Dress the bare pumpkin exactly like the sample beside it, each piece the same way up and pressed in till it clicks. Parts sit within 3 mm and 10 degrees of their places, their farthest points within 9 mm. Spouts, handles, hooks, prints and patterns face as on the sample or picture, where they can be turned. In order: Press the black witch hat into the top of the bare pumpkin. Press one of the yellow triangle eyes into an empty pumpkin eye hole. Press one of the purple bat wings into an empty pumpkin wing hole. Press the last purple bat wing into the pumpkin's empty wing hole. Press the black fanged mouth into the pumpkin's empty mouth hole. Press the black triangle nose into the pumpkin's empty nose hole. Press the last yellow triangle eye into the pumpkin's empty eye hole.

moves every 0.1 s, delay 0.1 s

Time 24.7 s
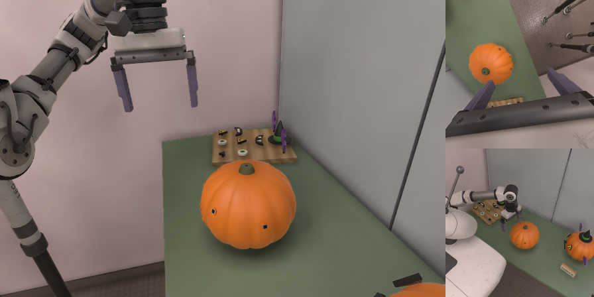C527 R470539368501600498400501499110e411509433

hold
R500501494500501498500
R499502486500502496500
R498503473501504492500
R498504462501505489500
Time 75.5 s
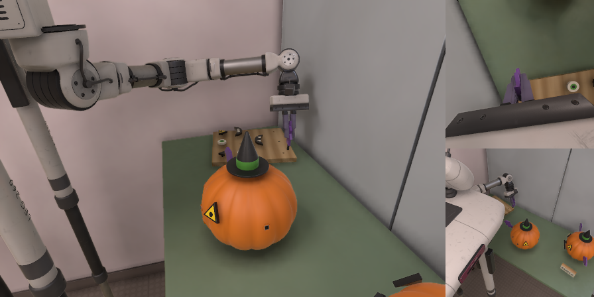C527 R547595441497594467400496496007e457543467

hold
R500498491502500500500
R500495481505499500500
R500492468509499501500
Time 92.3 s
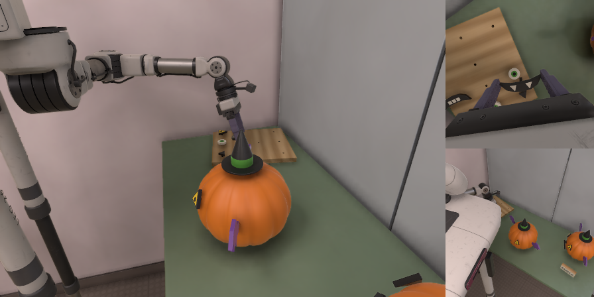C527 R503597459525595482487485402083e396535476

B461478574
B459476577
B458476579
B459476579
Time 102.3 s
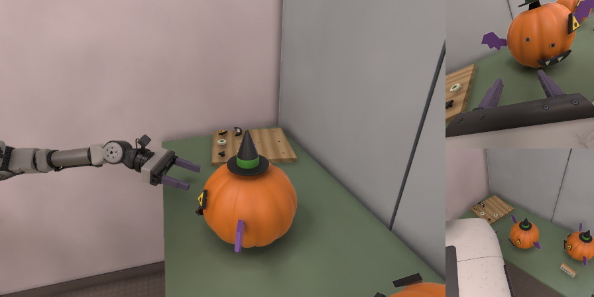C527 R475604406589535473470504405068e332587426

R508499532508503518496
R509500531508502518500
R510500530508502518496
R511499530508502518500
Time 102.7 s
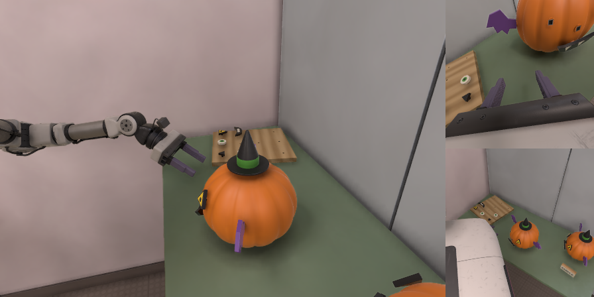C527 R478604418578557474465505406064e341576437

R511499530508503518496
R511499529508503518500
R511499529508502518496
R511499529508502518500
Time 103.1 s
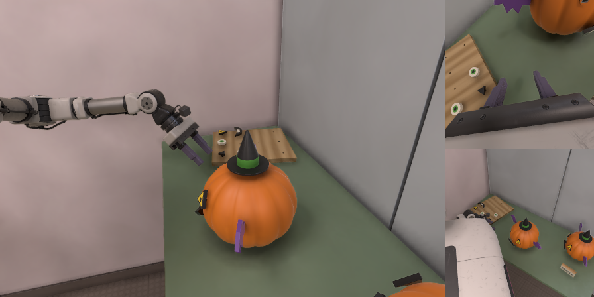C527 R482603430559578479460505408056e355560448

R512499529508502518497
R513498529508503518500
R513498528508503518497
R513498528509503518500
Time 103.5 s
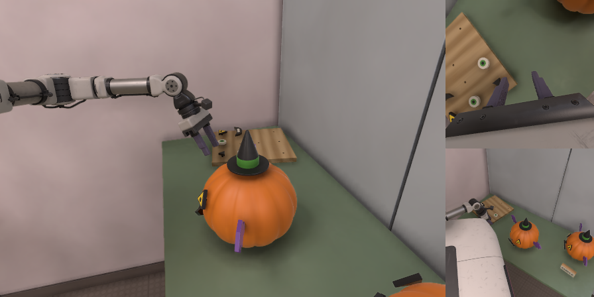C527 R487602444533593487455503411046e378543452

R513498527509502518497
R513499527508502518500
R511502524507502516500
R508510516505501511500
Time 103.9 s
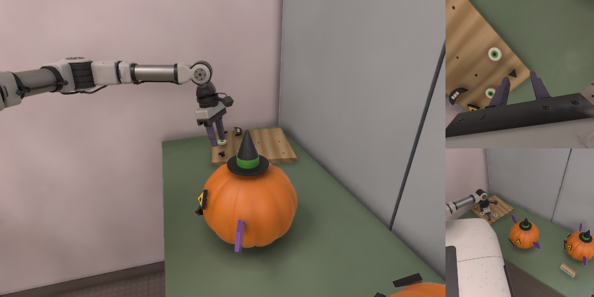C527 R491601454511599495452501412043e394535450

R504515509503501505500
R501513503
R500505501501500500500
hold
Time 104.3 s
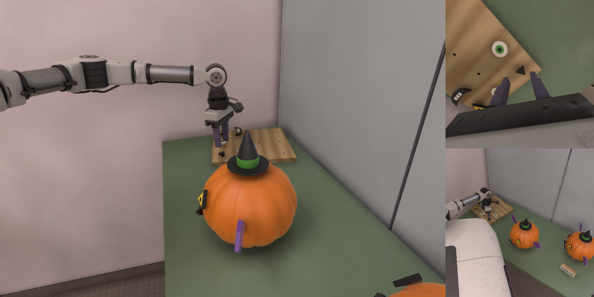C527 R493606458500600499451500413043e403535446

hold
R500506501
R499512501
R499519500
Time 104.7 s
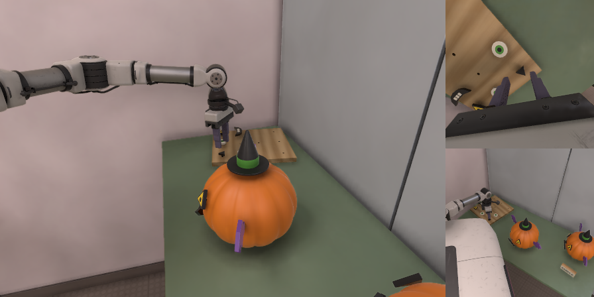C527 R493606458500600500451500413043e403536446

R500521500
R500518499
R500512500
R500506500
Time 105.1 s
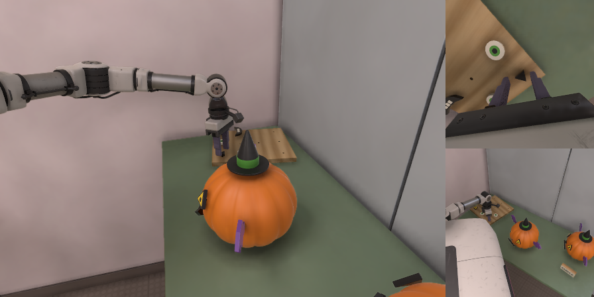C527 R493614458500600500451500413043e403540445

hold
hold
R500500500500500500460
R500501500500500500460
R500501500500500500460
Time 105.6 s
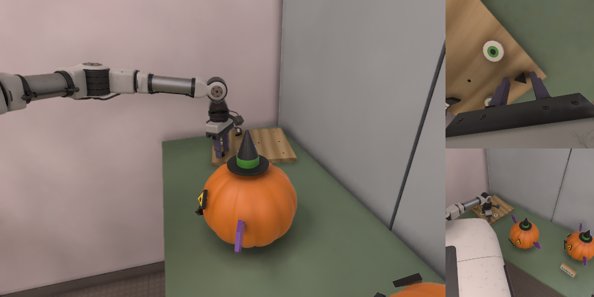C527 R493616458500600500451500413037e403540445

R500500500500500500463
hold
hold
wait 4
R500491500
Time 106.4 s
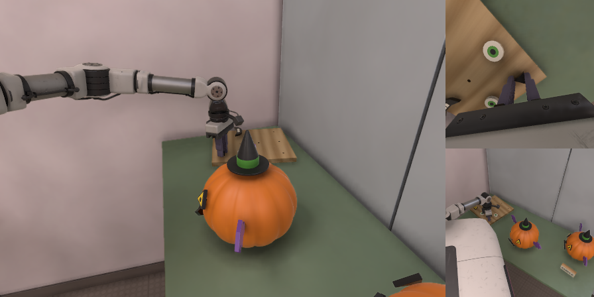C527 R493616458500600500451500413021e403540445

R499481498
R496474491500500496500
R493474482499501491500
R491483474498502486500e460504515
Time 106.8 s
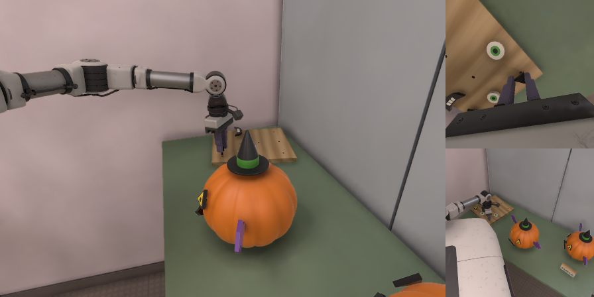C527 R493609457502600500451501413021e401537447

R489493468497503483500e453511514
R489498465497502482500e453516511
R488498465497502482500
R489497464497503482500
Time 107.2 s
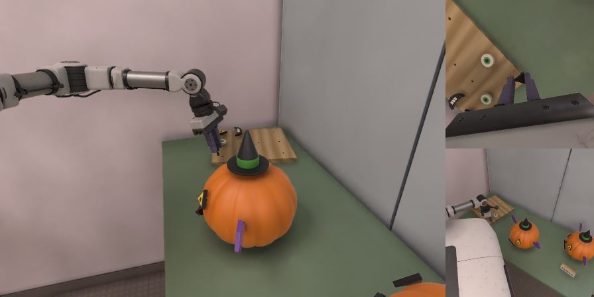C527 R489604443528596498450513414021e379542452

R488497465497503482500
R488497465497503481500
R488497465497502481500
R488496465497502482500
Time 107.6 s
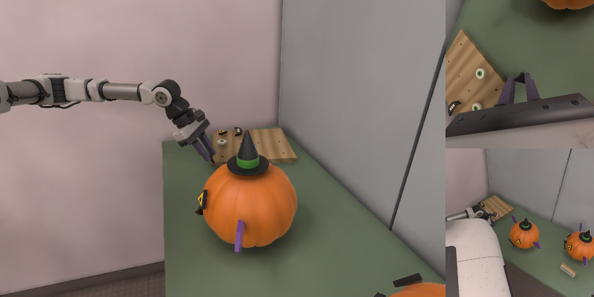C527 R485604430549587494451522416021e366548452

R488496465497503482500
R488496466498503482500
R488496466498502481500
R488495466497502481500
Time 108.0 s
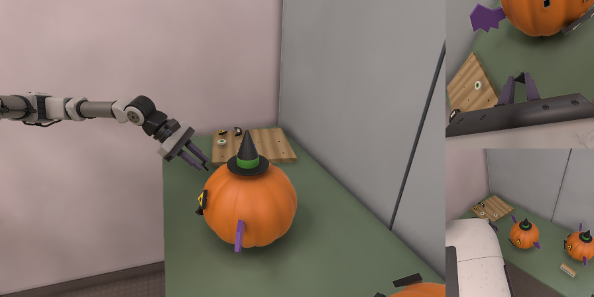C527 R480602414572569490456534417021e347566445

R487495466497503482500
R487495466498503482500
R487495466498502482500
R486494467497502481500
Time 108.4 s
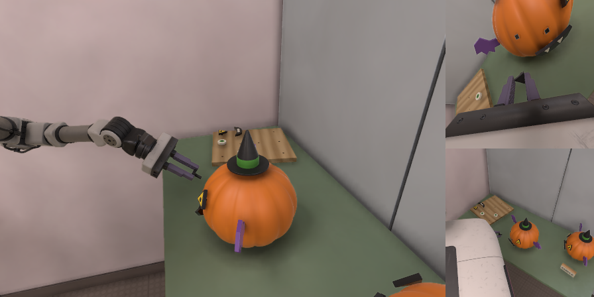C527 R475600400587547485463542417021e334582431

R486494467498502482500e469532454
R488494469498502482500e473531450
R492494471498502484500e480526454
R501497479498501489500e494521468
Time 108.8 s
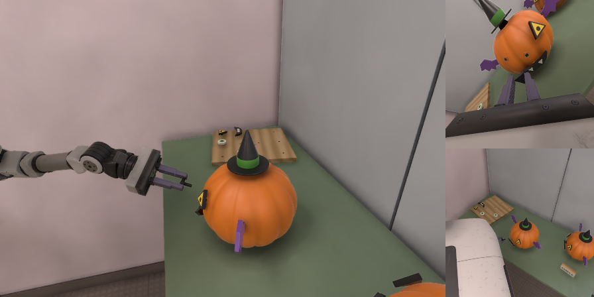C527 R470598387595525482471548417021e325592415

R509499486499501495500e507517482
R508500493e509510494
R503500498
R500500500500500500500
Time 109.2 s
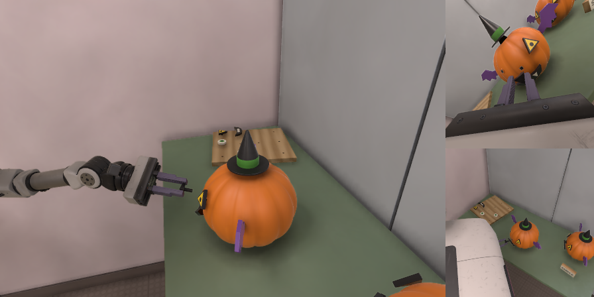C527 R472597381597515480475550417021e326599406

hold
R501500500
R504500499
R507500497500500499500
R509501496
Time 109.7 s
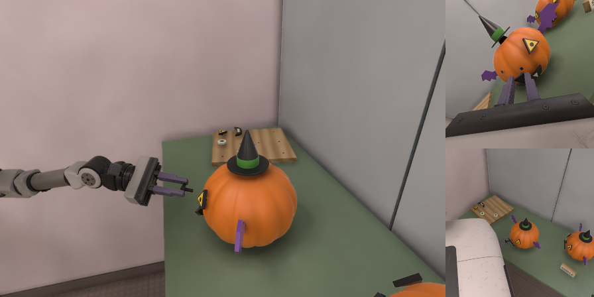C527 R473597380597515480475550417021e327600406

R509501497500499499500
R507500498
R505500499
R505501499
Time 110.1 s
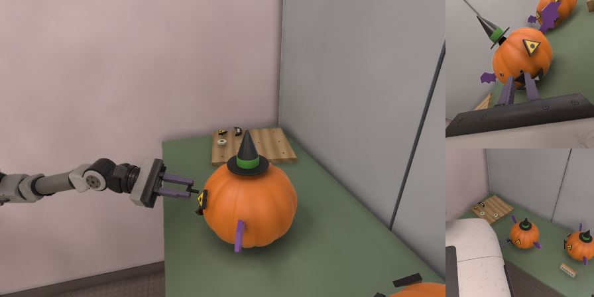C527 R476597379597514481476550417021e330603404

R506501499
R509502498
R511502498
R512502498
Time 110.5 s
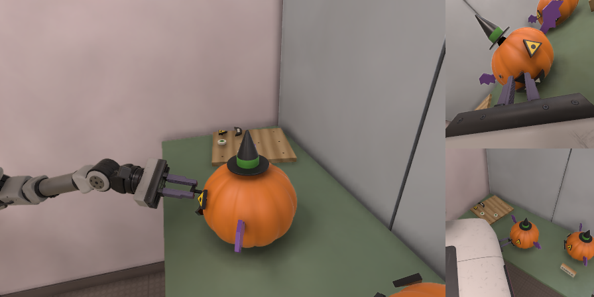C527 R480598378597514481476550417021e334605403

R512502498
R511503498
R510502498
hold
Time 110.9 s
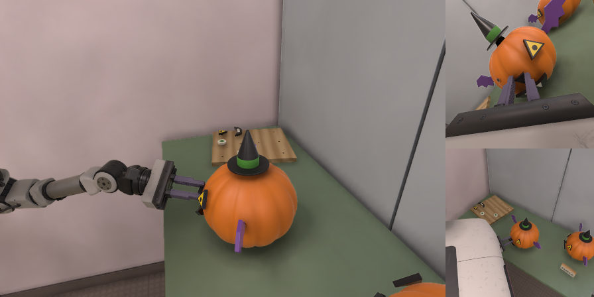C527 R483598378597514480476550417021e338607402

R506503499
hold
hold
R507503499
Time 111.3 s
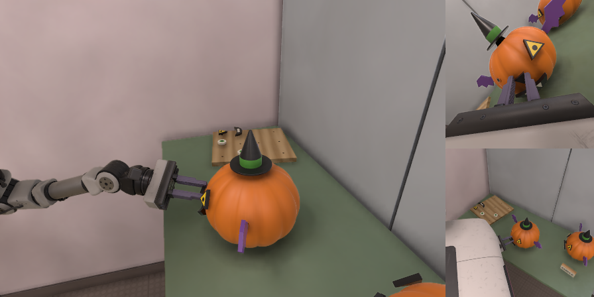C527 R484598378597514480476550417021e339607402

R509503498
hold
R506504499
hold
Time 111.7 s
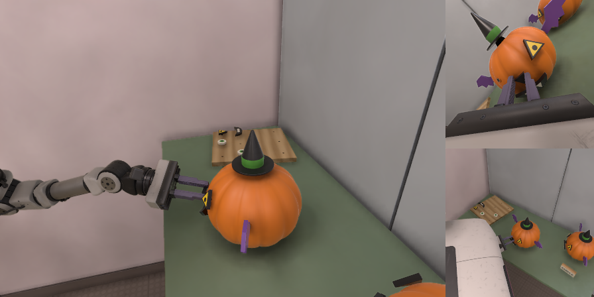C527 R486598377597514480476550417021e340608402

hold
R507504499
R510504498
hold
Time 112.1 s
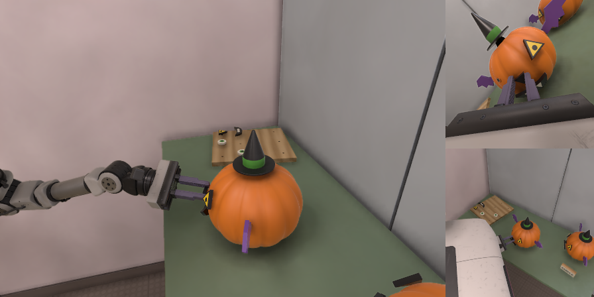C527 R486598377597514480476550417021e340608402

hold
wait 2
R505505499
R505505499501500502500
R506506499
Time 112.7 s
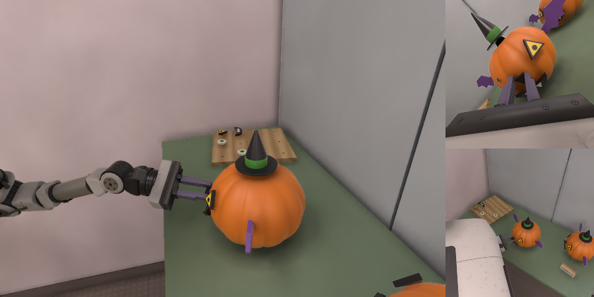C527 R487598377597513480476550417021e342609401

R506507499501500503500
R507508499
R508509499
R509509499500500503500
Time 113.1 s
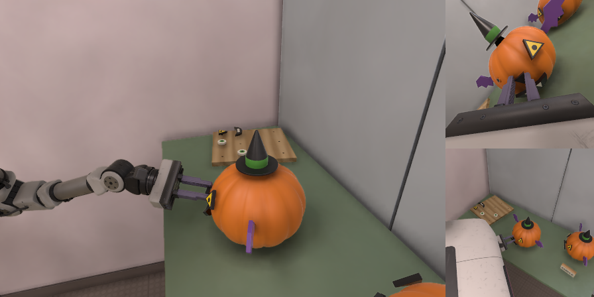C527 R488598377597515480475550417021e343609401

R509510499
hold
hold
R506510499
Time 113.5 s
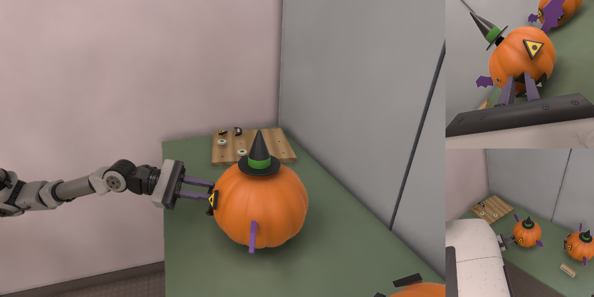C527 R489598377597515479475550417021e344609401

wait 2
R506510499501500504500
R507510499501501505500
R507510498501501505500
R507510498502501505500
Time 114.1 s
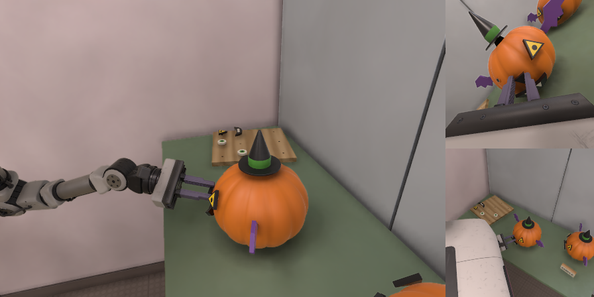C527 R489598377596517479473549417021e345609402

R506510498502501505500
R507510498501501505500
hold
hold
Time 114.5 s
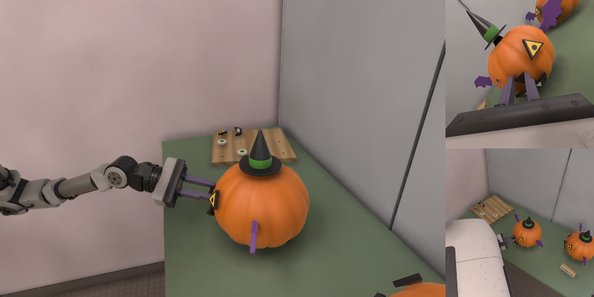C527 R490598377596519478471549418021e346609403

hold
R503505499501499501500
R501501500500499498510
R500500500500499498507
R500500500500500499500
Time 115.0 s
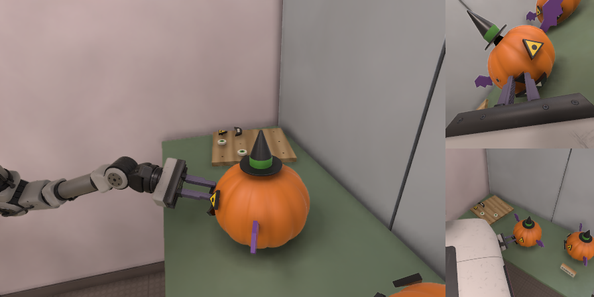C527 R490598377596517479473549417021e345609402

hold
hold
hold
hold
